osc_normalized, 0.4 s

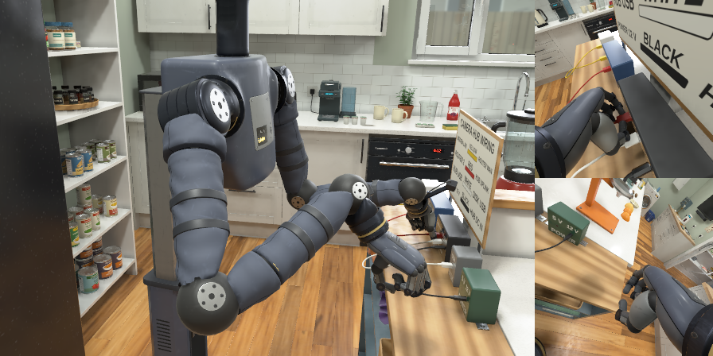R 451 -163 138, 0 0 -100, 100 0 0, 4, tips 18 33 106, 18 61 108, 6 43 74, -10 40 66, -22 39 59. L 530 380 35, 41 4 -91, 14 -99 2, 2, tips 15 -36 105, 19 -60 109, 7 -45 63, -10 -43 56, -22 -41 51. Base. Camera 452 -962 607, -30 91 -30, 95 32 1

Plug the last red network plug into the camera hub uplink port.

[0.000, 0.000, 0.000, 0.000, 0.000, 0.000, 0.92, 0.000, 0.000, 0.000, 0.000, 0.000, 0.000, 0.000, 0.000, 0.000, 0.000, 0.000, 0.000, 0.000, 0.000, 0.000, 0.000, 0.031, 0.019, 0.000, 0.000, 0.000, 0.92, -0.041, 0.159, 0.103, -0.035, -0.177, 0.132, 0.000, 0.000, 0.000, 0.000, 0.000, 0.000, 0.000, 0.000, 0.000, 0.000, 0.000, 0.000]
